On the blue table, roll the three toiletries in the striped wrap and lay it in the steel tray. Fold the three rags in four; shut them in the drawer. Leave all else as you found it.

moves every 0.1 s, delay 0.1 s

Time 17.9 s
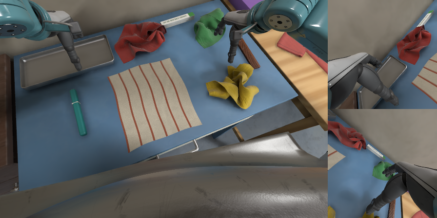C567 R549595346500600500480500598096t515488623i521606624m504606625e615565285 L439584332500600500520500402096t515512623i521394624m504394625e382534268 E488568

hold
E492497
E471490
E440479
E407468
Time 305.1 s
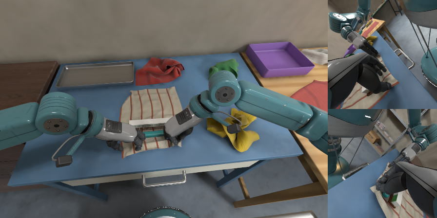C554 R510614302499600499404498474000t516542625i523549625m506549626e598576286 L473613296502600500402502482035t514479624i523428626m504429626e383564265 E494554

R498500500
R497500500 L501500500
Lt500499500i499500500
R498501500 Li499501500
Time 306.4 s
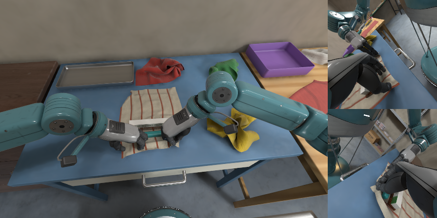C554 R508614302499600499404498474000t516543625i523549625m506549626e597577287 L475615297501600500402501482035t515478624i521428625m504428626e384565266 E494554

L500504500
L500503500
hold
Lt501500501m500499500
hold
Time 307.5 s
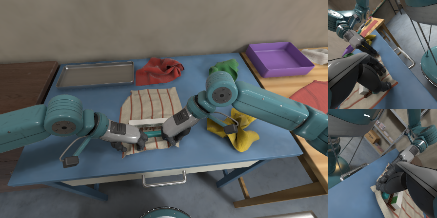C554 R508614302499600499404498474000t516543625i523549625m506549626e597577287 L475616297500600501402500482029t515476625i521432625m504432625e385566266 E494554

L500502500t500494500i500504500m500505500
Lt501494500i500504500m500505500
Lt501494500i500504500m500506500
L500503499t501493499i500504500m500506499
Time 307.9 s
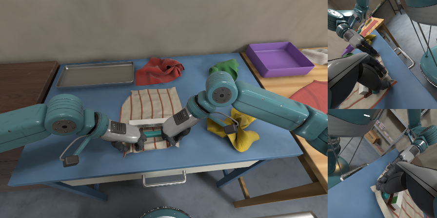C554 R508614302499600499404498474000t516543625i523549625m506549626e597577287 L475616297500600500402500482020t515472625i521436625m504438626e385566266 E494554

Lt500493499i500504500m500506499
Lt500493500i500504500m500505500
L500502500i500505500m500504500
Lt500495500i500505500m500505500
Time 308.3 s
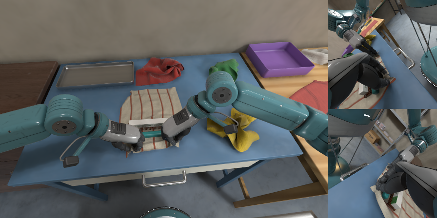C554 R508614302499600499404498474000t516543625i523549625m506549626e597577287 L475616297500600500402500482008t515466625i521441625m504445625e385566266 E494554

Lt501493499i500505500m500505500
L500503500t500492499i500505500m500505500
Li500505500m500504500
Lt500492500i500506499
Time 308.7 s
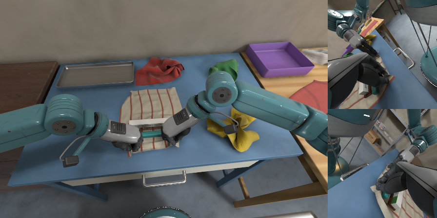C554 R508614302499600499404498474000t516543625i523549625m506549626e597577287 L475616297500600500402500482000t515462625i521447626m504450626e385566266 E494554

Lt501494498i500503499
Lt501487496i499507498m501505498
L499503500t502480494i499512496m501507497
Lt502478493i499512495m501507496
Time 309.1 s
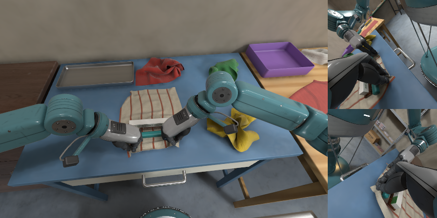C554 R508614302499600499404498474000t516543625i523549625m506549626e597577287 L475616297500600500402500482000t515462626i521449626m504452626e385566266 E494554

hold
hold
L500503500m500506497
hold
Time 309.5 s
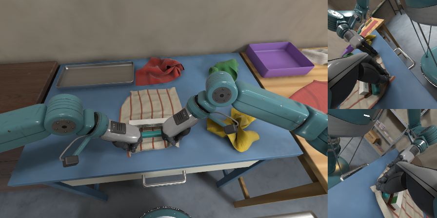C554 R508614302498600499404498474000t516543625i523549625m506549626e597577287 L475616297500600500402500483000t515462626i523450626m504452626e385566266 E494554

hold
hold
hold
hold
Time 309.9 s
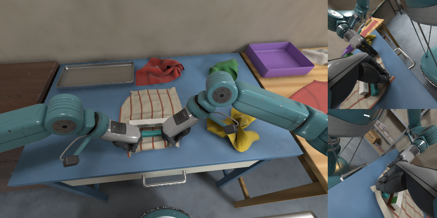C554 R508614302499600499404498474000t516543625i523549625m506549626e597577287 L475616297500600500402500482000t515462626i523450625m503453626e385566267 E494554

L501502500
hold
L500503500
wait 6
R500498501t502524489i497485493m499490494 L500500500t502476492i497513495
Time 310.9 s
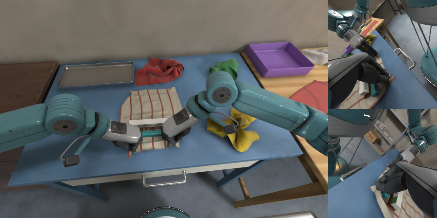C554 R508614302499600499404498474000t516543625i523549625m506549626e597577287 L475616297500600500402500482000t515462626i523450625m503453626e385566267 E494554

R500497501t501522491i497486494m499490495 L500497501
R499495502499501501500t501520491i498486494m499491495 L500493502500500499500m501506497
R499493502498502500500t501519492 L499490503499500498500
R499492504495503499500i502486494 L498490505496499499500
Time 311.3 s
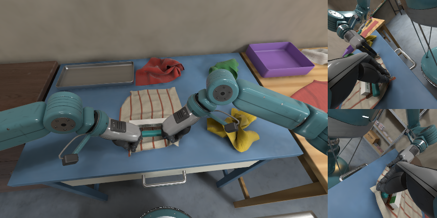C554 R508612303498600499403498475000t515542625i518550625m505548626e597577287 L475614297501600500402501483000t515461626i525450626m503454626e385565267 E494554

R499492505493503499500t502519493i501487495 L498490507493499499500t501476492
R499493506492504499500m499493496 L499491508492500499500
R499493507492504499500t501518493i498490496 L499492509491500499500
R499493508492504499500 L499493510491500499500
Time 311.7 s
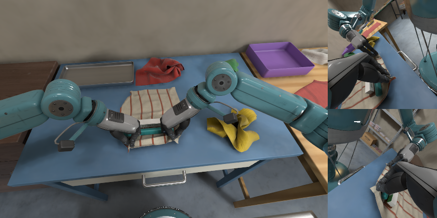C554 R508609304499599489402497480000t515541625i519549625m504547626e595575289 L474610300503599490402501482000t515461626i525450626m503454626e386563269 E494554

R498494509492503499500 L498494510492500499500
R498496510492503499500 L498496511492500500500
R498497511492504498500 L498497512492500500500
R499498512492504498500 L499498513492500499500
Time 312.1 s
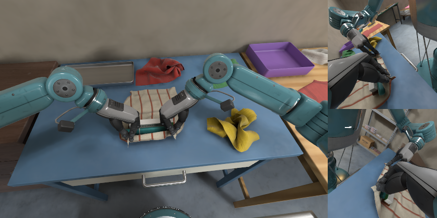C554 R507607308500597477401496485000t515542625i522548625m503547626e592574292 L474607304503597477402499482000t515461626i525450626m503454626e388563273 E494554

R498498512492503498500 L498498513492500499500
R498499513492503498500 L498499513492500499500
R498500513492503498500 L498500513492500500500
R498501513493504498500 L498501513492500500500
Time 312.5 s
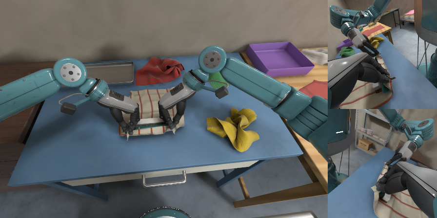C554 R507606313501594465400498491000t515542625i522548625m503547626e588574295 L473607309505594466402499482000t515461626i525450626m503454626e392563276 E494554

R498501513493503498500 L498502513493500499500
R499501511494502498500 L499502510494500499500
R499501507496502499500 L499501507496500500500
L499500504498500500500
